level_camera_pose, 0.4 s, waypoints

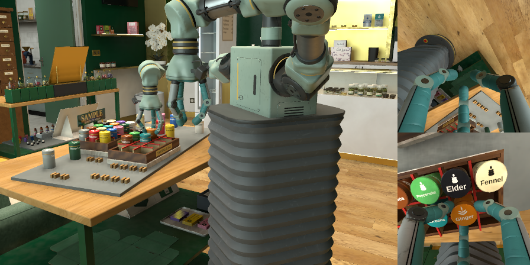R -196 356 1537, 0 100 0, 91 0 42, 38, tips 0 -26 147, 24 14 146, -23 14 146. L -29 179 890, 0 100 0, -60 0 -80, 26, tips 0 21 147, 18 -10 147, -18 -11 147. Base. Camera 470, 0 23 97, 100 0 0
R451589634500600500591500542038t500500500i500500500m500500500 L493545473500600500440500420026t500500500i500500500m500500500 B500500500

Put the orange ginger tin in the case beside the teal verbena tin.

R451591634500600500591500542024t500506498i493496498m506496498 L493545473499600501440500420026t500500501
